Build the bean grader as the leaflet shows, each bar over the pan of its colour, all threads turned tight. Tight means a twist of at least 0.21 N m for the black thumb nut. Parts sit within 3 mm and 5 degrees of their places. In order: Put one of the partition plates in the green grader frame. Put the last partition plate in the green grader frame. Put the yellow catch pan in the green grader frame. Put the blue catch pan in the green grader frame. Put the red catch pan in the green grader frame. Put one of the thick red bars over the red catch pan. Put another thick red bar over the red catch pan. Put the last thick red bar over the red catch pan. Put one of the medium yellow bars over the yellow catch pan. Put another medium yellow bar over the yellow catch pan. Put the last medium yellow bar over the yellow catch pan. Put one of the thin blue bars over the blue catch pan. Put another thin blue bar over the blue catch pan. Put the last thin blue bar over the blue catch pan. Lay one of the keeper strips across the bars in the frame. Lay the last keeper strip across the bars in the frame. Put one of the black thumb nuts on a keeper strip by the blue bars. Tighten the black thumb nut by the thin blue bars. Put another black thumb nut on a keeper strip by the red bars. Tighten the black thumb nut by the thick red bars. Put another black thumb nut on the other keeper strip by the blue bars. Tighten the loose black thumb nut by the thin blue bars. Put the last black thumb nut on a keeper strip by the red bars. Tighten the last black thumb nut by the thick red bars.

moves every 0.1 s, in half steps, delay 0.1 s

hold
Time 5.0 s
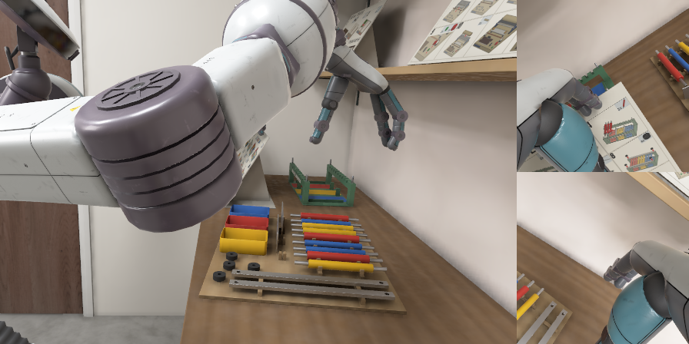C513 R541525431500600500600500508119t521486652i530630654m506630655e475516331 L483547606499600500400499492119t521514652i530370654m506370654e365557611

hold
Ri501500500m501500500
Ri503500500m502500500
Rm503500500
Ri503501500
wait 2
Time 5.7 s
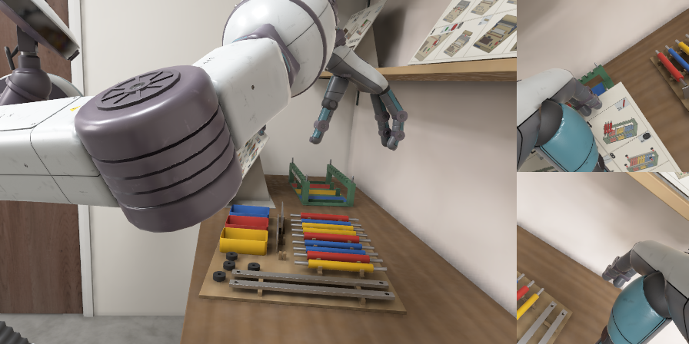C513 R541525431500600500600500508119t521486652i534630653m509630655e475516331 L483547606499600500400499492119t521514652i530370654m506370654e365557611

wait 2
R500494500 L500494500
R498480499e497484501 L500482500e500482500
R498462499e496466500 L498464499e498466499
R497446501501500498500e493450501 L498448499501500498500e496450500
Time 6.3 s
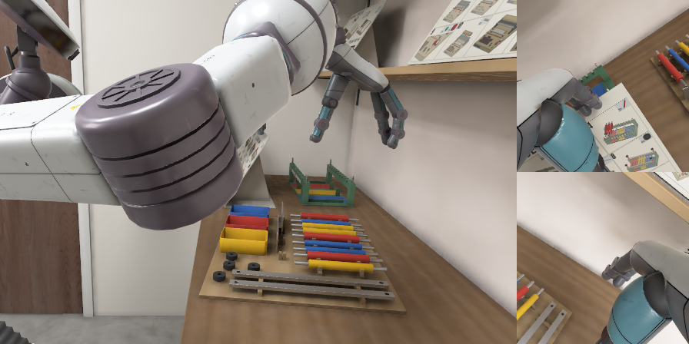C513 R541522430500600500600500508119t521486652i534630654m509630655e474512331 L484544606499600500400499492119t521513652i530370654m506370654e365553611

R497442501e494448504 L498442499e495440502
R498442499e494448504 L500442500e495438502
R500444500e494446504 L500442500e495440502
R500450500e492448503 L500450500e496446500
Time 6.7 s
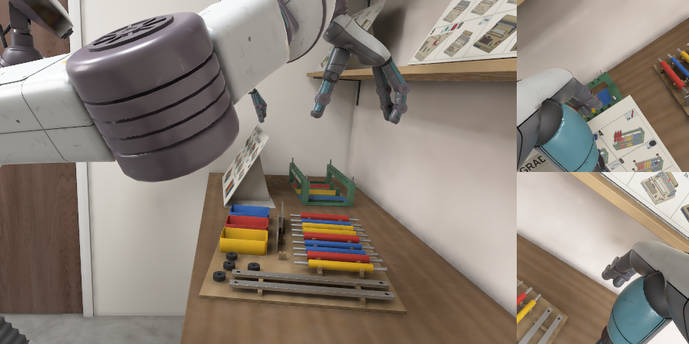C513 R541511430500600500600500508119t521486652i534630654m509630655e473504332 L483533606500600500400500492119t521514652i530370654m506370654e364543611

R500454500e493450501 L500452500e496448500
R500458500e491452500 L500456500e494450499
R502464501e491454500 L502462501e494454499
R503478499e490462498 L502476501e495464498
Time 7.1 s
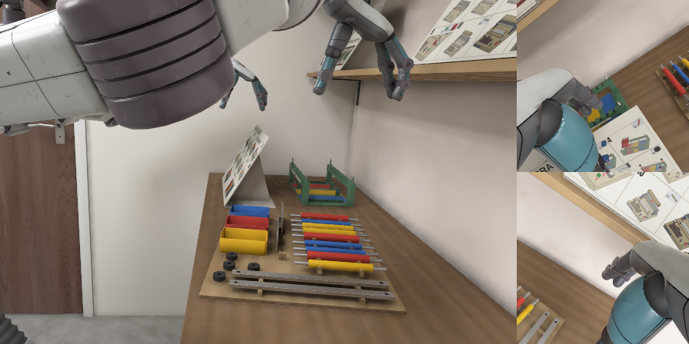C513 R541501431500600500600500508119t521486652i534630654m509630655e472493333 L483523606500600500400500492119t521514652i530370654m506370654e363531611

R504498500 L502496501499500502500e499484497
L503504499e498496499
R502508501499500502500
R500496500
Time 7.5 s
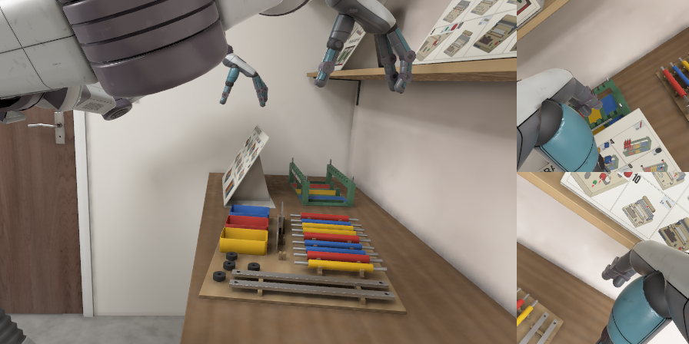C513 R541499430500600500600500508119t521486652i534630654m509630655e470489332 L483521606499600500400499492119t521514652i530370654m506370654e363527611

hold
Rt500501501i500498501m500499500 L496500498
Rt500504501i500495501m500495500 L484524482499504502500
Rt500508501i500492501m500492500 L470556463498508504500
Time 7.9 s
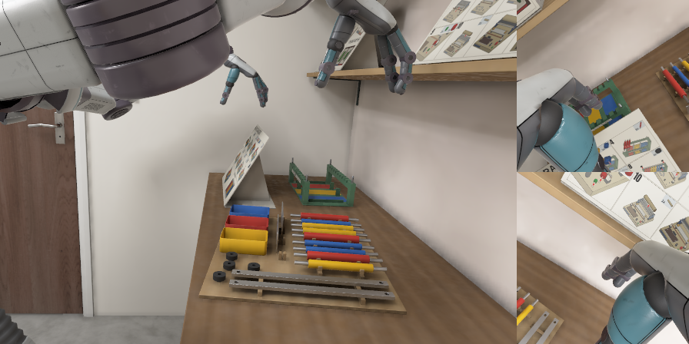C513 R541499430499600500600501508119t521486652i534630654m509630655e471489332 L483521606499600500400499492119t521514652i530370654m506370654e363527611

Rt500510501i500491500m500490500 L459580449499514506500
Rt500511500i500494498m500489500 L454584445498518510500
Rt500511500i500497498m500489500 L451584442497520512500
Rt500511500i500496499m500489500 L449584443497520512500
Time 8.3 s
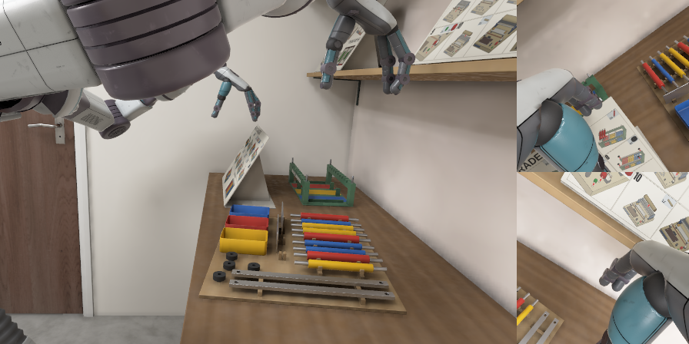C513 R541499431499600500600501508100t522497653i533617656m509619654e471489332 L476535596495600499400495501119t521514652i530370654m506370654e361545606

Rt500511500i500494500m500489500 L448586444499522513500
Rt500511500i500490500m500489500 L445586445498522514500
Rt500511500i500489500m500488500 L445586445496520514500
Rt500510500i500489500m500488500 L443584447496520514500
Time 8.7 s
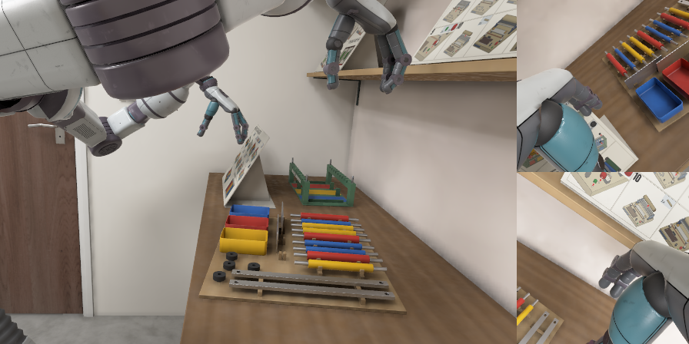C513 R541499430499600500600501508077t522511653i533610655m509606655e471489332 L464553585487599499402488516119t521514652i530370654m506370654e355560600

Rt500510500i500489500m500488500 L437584449496522514500
Rt500509500i500489500m500489500 L437582450497522512500
Rt500508500i500489500m500489500 L434580451497522512500
Rt500509500i500489500m500489500 L433580453497520512500
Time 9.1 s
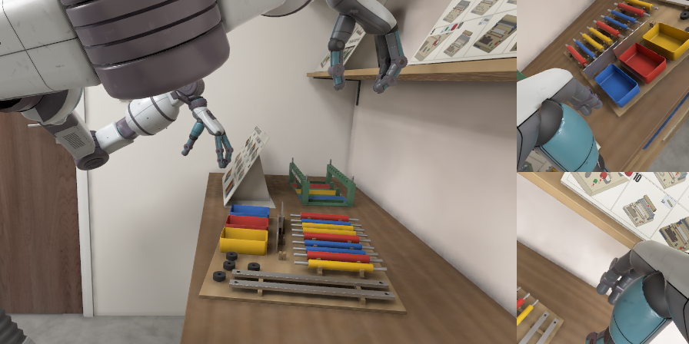C513 R541499430499600500600501508051t522523653i533596655m509591655e471489332 L451570574479598500407481531119t521514652i530370654m506370654e345572593

Rt500509500i500489500m500490500 L432580455497520512500
Rt500510500i500488500m500495500 L430578456496520514500e442536457
Rt500509500i500494500m500496500 L427576457496522514500
Rt500504500i500495500 L426576459497522512500
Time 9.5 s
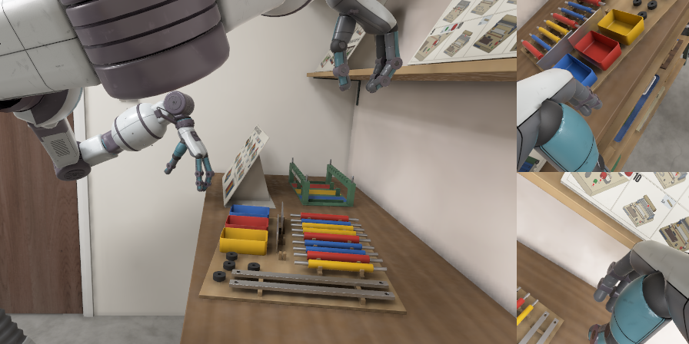C513 R541499431499600500600501508027t522533653i533582655m509579655e470488332 L436587564472596502415474545119t521514652i530370654m506370654e333581584

Rt499500500i500499500m500499500 L424574460497520512500
Rt500502499i500496499m500498499 L422572464497520512500
Rt500502500i500499500m501500500 L419572465497520512500
Rt500502500 L419572465497520512500e429504458
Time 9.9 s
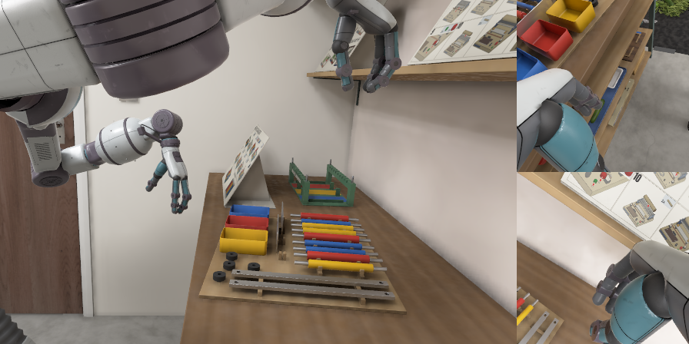C513 R541499430499600500600501508020t521537653i533578655m509577654e470488332 L420602556465593505425469558119t521514652i530370654m506370654e318584576

Rm500501500 L417568466497520512500e429496462
L416568468497522512500e423458490
L415568469497520512500e425444498
L415566469495520511500
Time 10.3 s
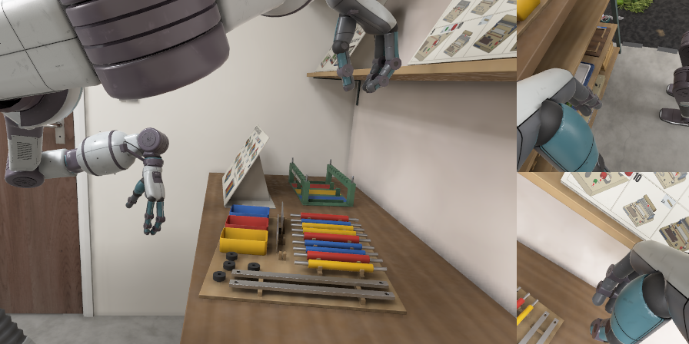C513 R541499430499600500600501508018t521539653i534577655m509577654e470488332 L400619548457590510439463570119t521514652i530370654m506370654e299578569

L413566469495520511500
L413566469498520510500
L413566470498520510500
L413566470498522510500e450476474
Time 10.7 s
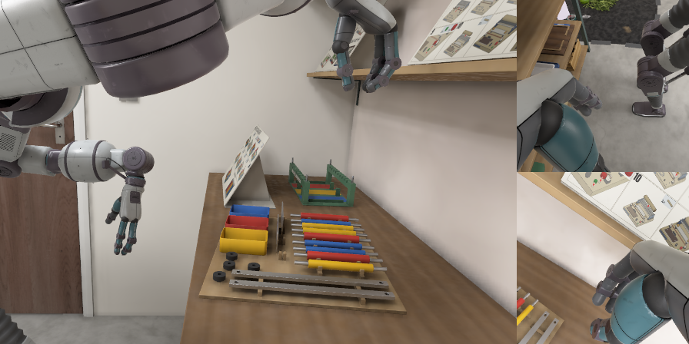C513 R541499430499600500600501508018t521539653i534577655m509577654e470488332 L381633542452587514453461579119t521514652i530370654m506370654e286572564

L413566469497522512500
L413566469495520511500
L415566469496520509500
L413566470498520510500e469478482
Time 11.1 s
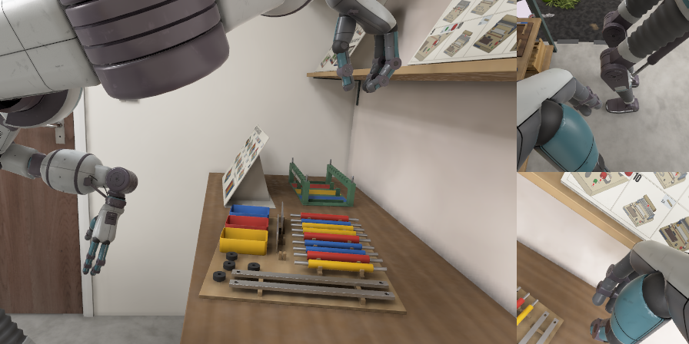C513 R541498430500600500600500508018t521539653i534577655m509577654e471488332 L365645537448583519467460586119t521514652i530370654m506370654e280568561

L413566469498520510500e475482482
L413566469497520512500e480486487
L419562471496520509500e483488488
L428554475496516509500
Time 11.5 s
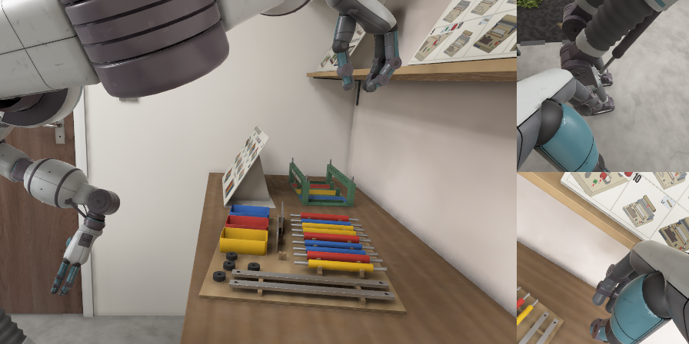C513 R541498430500600500600500508018t521539653i534577655m509577654e470488332 L346659531445580526484459590119t521514652i530370654m506370654e274564558

L454534484498510505500
hold
hold
L503498499
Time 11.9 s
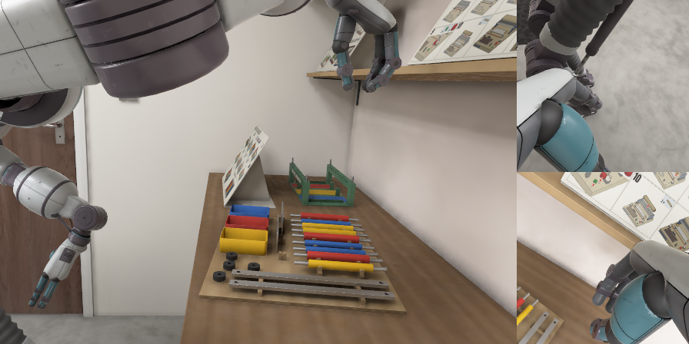C513 R541498430500600500600500508018t521539653i534577655m509577654e470488332 L335667527444578529493460592119t521514652i530370654m506370654e273563557

hold
L500500500
hold
R499502502
R497504503502498501500
R493506506505496504500
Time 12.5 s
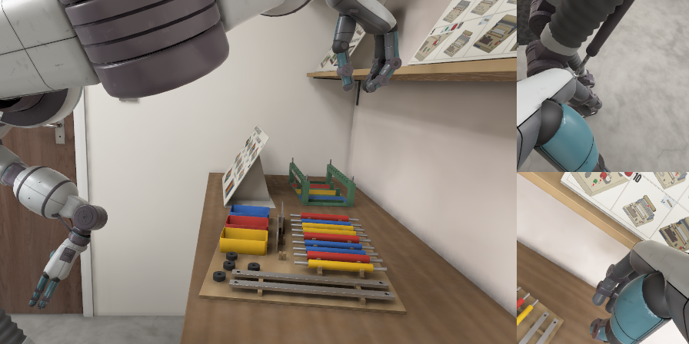C513 R541499431500600500600500508018t521539653i534577655m509577654e470488332 L335666527444578529493461592119t521514652i530370654m506370654e273563557

R492508508507496505500e498504495
R489510510508496506500e495498491
R485512513512494507500e494500489
R480516515513492510500e493504486
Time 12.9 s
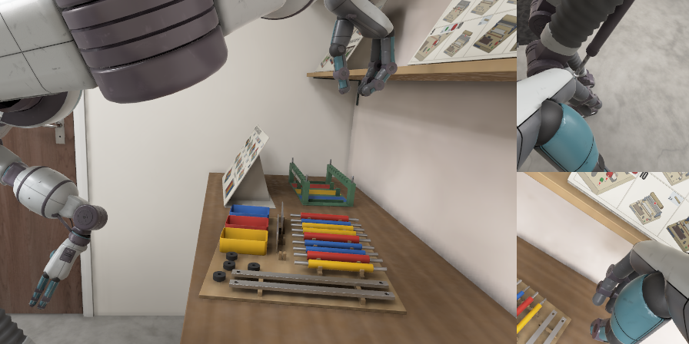C513 R539500432496600504599503511018t521539653i534577655m509577654e470489331 L335666527444578529493461592119t521514652i530370654m506370654e273563557

R478518516514492513500e495512487
R476516520518492514500e492508483
R473518523520492515500e489506480
R468512523521490516500e489506480
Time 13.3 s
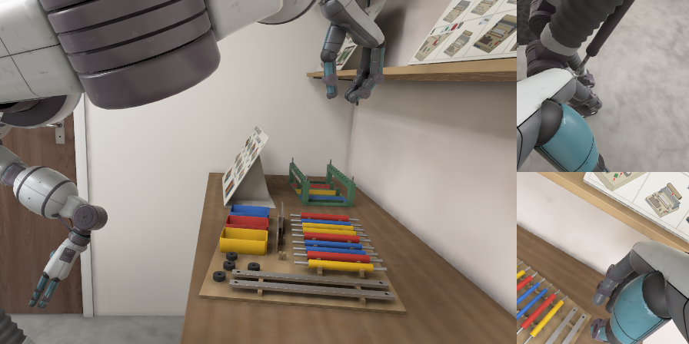C513 R534504437488598513598510517018t521539653i534577655m509577654e469491328 L335666527444578529493461592119t521514652i530370654m506370654e273563557

R463510525523490517500e488510477
R462508527527490518500e488512477
R459498528529488519500e487504479
R459496528530488522500e486508477
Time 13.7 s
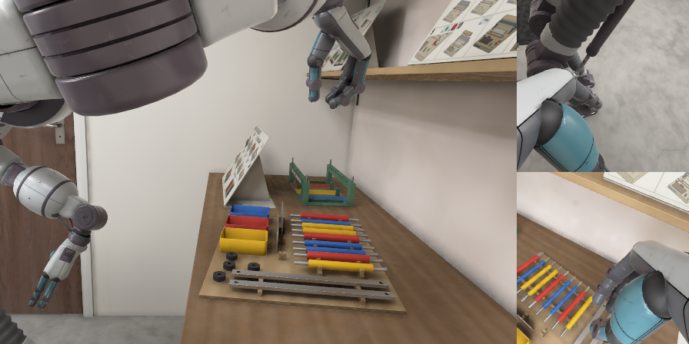C513 R526506443475593528595518526018t521539653i534577655m509578654e466492324 L335666527444578529493461592119t521514652i530370654m506370654e273563557

R458492527532490523500e486508477
R457486529535492524500e484506476
R456476526537494525500e484510476
R457470523538494528500e484512476
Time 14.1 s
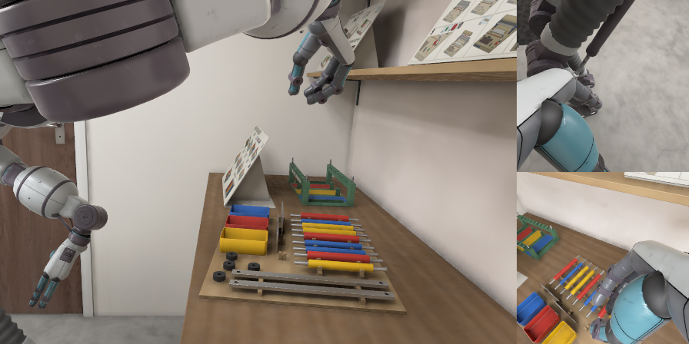C513 R517504450459580544589525538018t521539653i533577655m509578654e464493320 L335666527444578529493461592119t521514652i530370654m506370654e273563557

R463464521540496528500e483506475
R469456517544500530500e480508471
R473448512545502533500e480512471
R480444506545506533500e478510471
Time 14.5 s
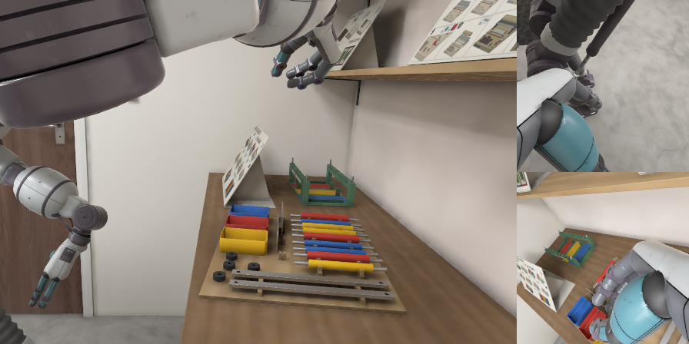C513 R508495455444555562583529548018t521539653i533577655m509578654e460494315 L335666527444578529493461592119t521514652i530370654m506370654e273563557

R491436500546508535500e476506470
R501434494545512537500e476512470
R514434484547516538500e474512469
R526436476546518540500e472508468
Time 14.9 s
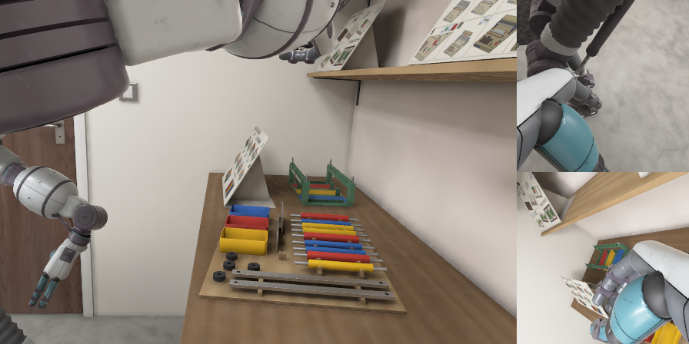C513 R505481456439519577578533553018t521539653i533577655m509578654e456495309 L335666527444578529493461592119t521514652i530370654m506370654e273563557

R538438469545522542500e473508471
R548444460544524543500e473512471
R557454449543530547500e469518467
R567466436543534552500e465518465
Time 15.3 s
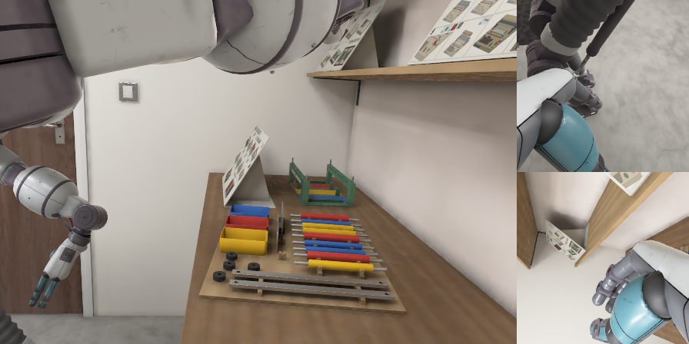C513 R512466451452477585575538553018t521539653i533577655m509578654e450497303 L335666527444578529493461592119t521514652i530370654m506370654e273563557

R575480424542538558500e459520460
R580506413541542561500e458524462
R579530404537544564500e452520459
R576554400534544567500
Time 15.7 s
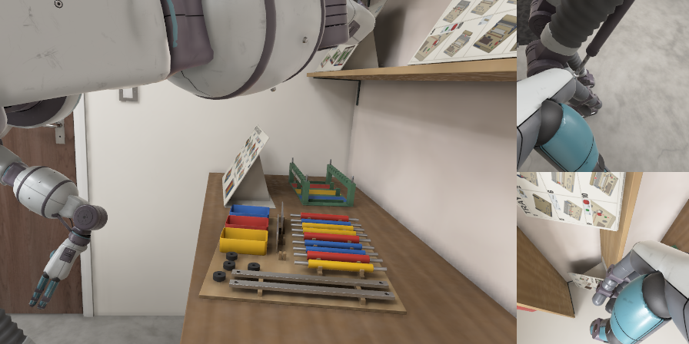C513 R532461433497438578569555546018t521539653i533577655m509578654e440502293 L335666527444578529493461592119t521514652i530370654m506370654e273563557

R569576397529544569500
R556600396523542571500e452514466
R542616394521542572500
R523640397515540574500e452514470
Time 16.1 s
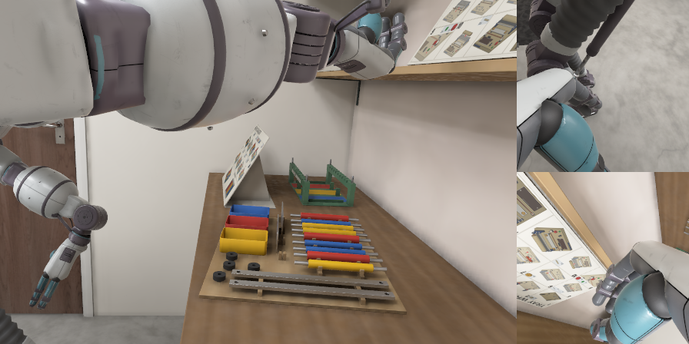C513 R546474413544434561553574541018t521539653i533577655m509578654e432504288 L335666527444578529493461592119t521514652i530370654m506370654e273563557

R502648400514540574500e453510473
R485652404509538574500e451504472
R470650404507536573500e452504475
R453644407505534572500
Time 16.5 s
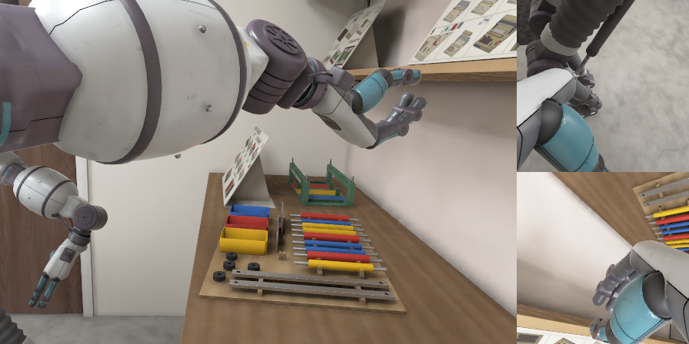C513 R549506391586464537521590539018t521539653i533577655m509578654e422507281 L335666527444578529493461592119t521514652i530370654m506370654e273563557

R435642415503530573500
R416632422501528572500
R402624431500524570500
R389614440498520569500
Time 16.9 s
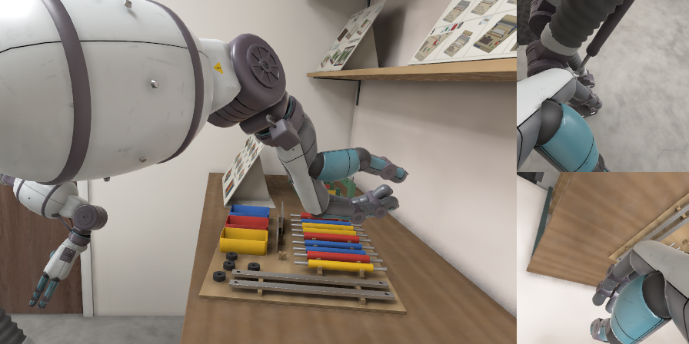C513 R537537372598511516483590541018t521539653i533577655m509578654e411507277 L335666527444578529493461592119t521514652i530370654m506370654e273563556

R378600449499518567500
R373584455499514567500
R368568462498510565500
R368554466497508562500
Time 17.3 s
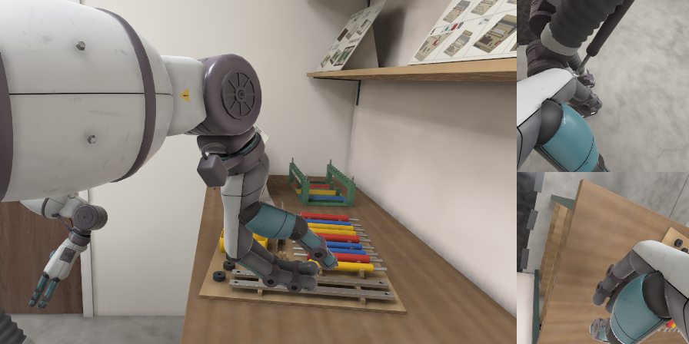C513 R511560361584555504450574545018t521539653i533577655m509578654e402508273 L335666527444578529493461592119t521514652i530370654m506370654e273563556

R370542474499506558500
R373530477499504556500
R378518479499502552500
R385508483500500550500
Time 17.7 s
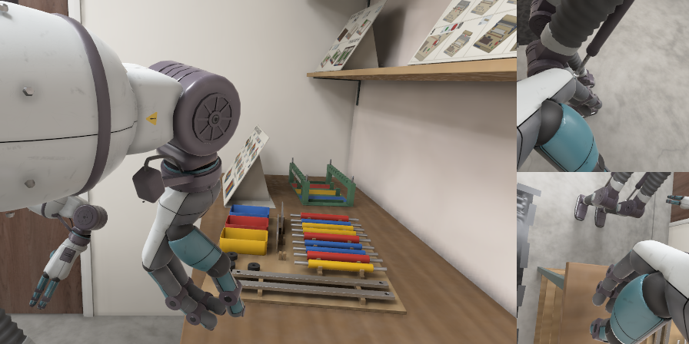C513 R483570355555583501426549547018t521539653i533577655m509578654e394508271 L335666527444578529493461592119t521514652i530370654m506370654e273563556

R393502484501498546500
R402496485500498544500
R410490487500496539500
R420488489502496536500
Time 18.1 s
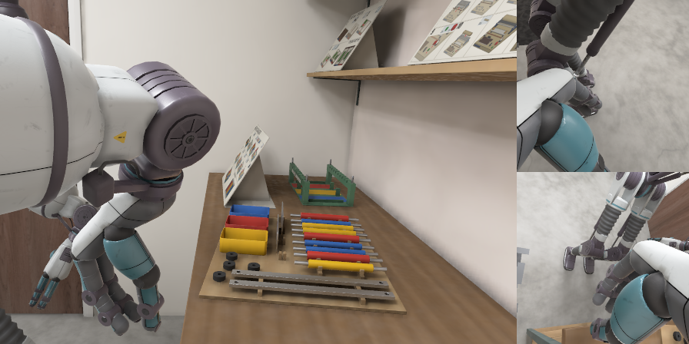C513 R459571351526596502414523546018t521539653i533577655m509578654e388508270 L335666527444578529493461592119t521514652i530370654m506370654e273563557

R429486488502496531500
R439484491501496529500
R447484492502496525500
R456486492502496520500
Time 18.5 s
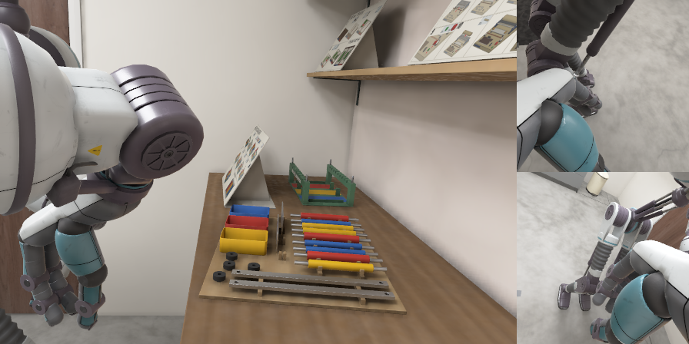C513 R441568349502600503410501544018t521539653i533577655m509578654e383507269 L335666527444578529493461592119t521514652i530370654m506370654e273563556

R464486493501496518500
R472488494501496513500
R482492496501498512500
R488496497
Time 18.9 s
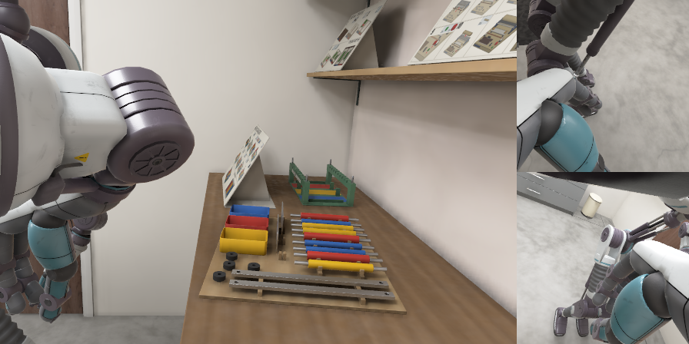C513 R433565348491600505409490541018t521539653i533577655m509578654e381507268 L335666527444578529493461592119t521514652i530370654m506370654e273563557

hold
hold
hold
hold
B501502501
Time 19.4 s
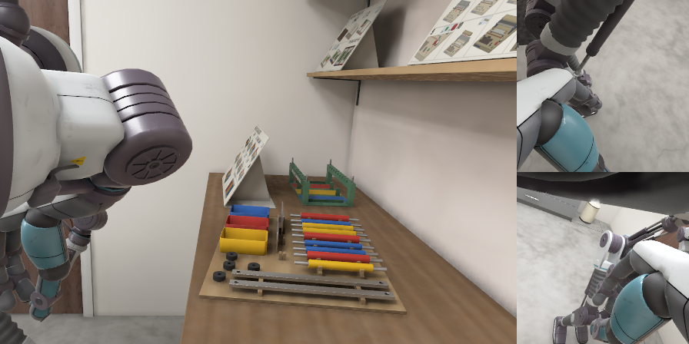C513 R432565347489599505410488541018t521539653i533577655m509578654e381507268 L335666527444578529493461592119t521514652i530370654m506370654e273563557

B502504502
B503508503
B504511505
B505514506
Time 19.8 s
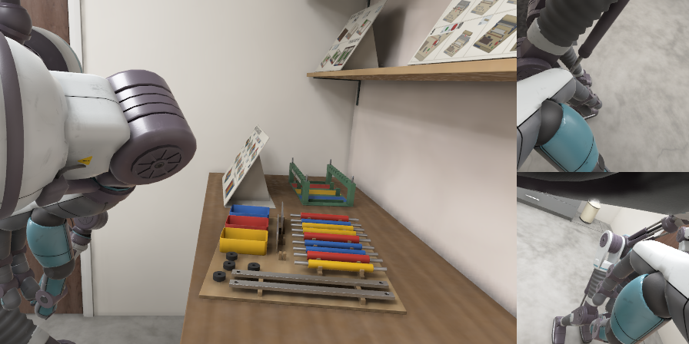C513 R433565349489599505409488541018t521539653i533577655m509578654e382507270 L335666529444578529492460591119t521514652i530370654m506370654e273563558

B506517508
B507520509
B507523510
B508525511
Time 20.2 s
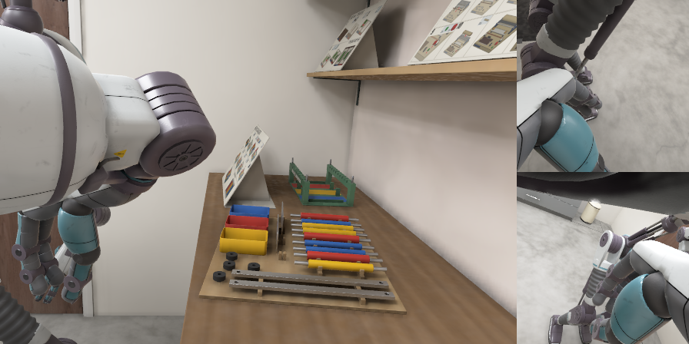C513 R437565358489599505409488539018t521539653i533577655m509578654e388507278 L335666536443578528490460591119t521514652i530370654m506370654e272563563

B510527512
B511530513
B511532514
B512534515
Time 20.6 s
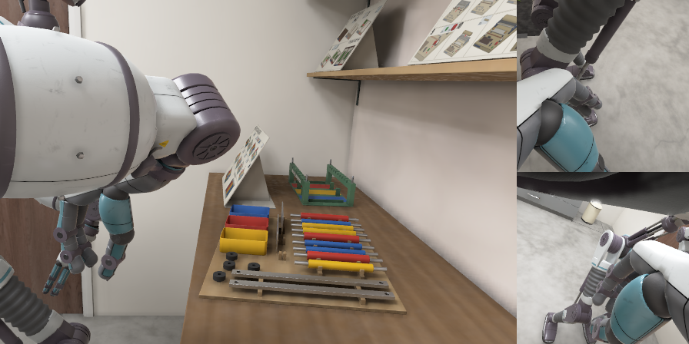C513 R443565375489599504407488535018t521539653i533577655m509578654e399507295 L335666549442578525487460591119t521514652i530370654m506370654e270563575

B512535516
B513537517
B513539517
B514540517
